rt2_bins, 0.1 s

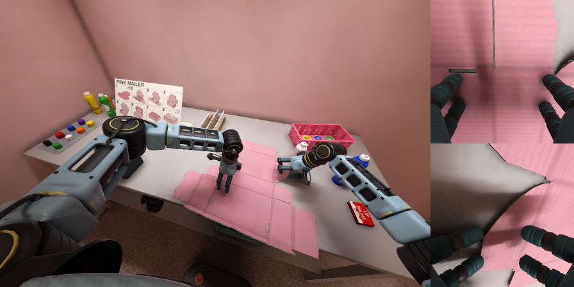R 587 -170 8, 16 38 -91, -16 92 35, 36, tips 18 -26 110, 19 26 111, -19 26 111, -19 -28 113. L 472 73 16, 0 1 -100, 100 -9 0, 94, tips 19 55 131, 19 -55 131, -19 -55 131, -19 55 131. Base. Head 17 45. Camera 129 22 572, 68 21 -70, 29 -96 0

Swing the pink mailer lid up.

0 129 129 129 128 120 120 172 128 128 128 128 128 128 128 128 128 128 129 127 128 128 128 128 128 128 35 128 128 128 128 128 128 128 128 128 128 128 128 128 128 128 128 128
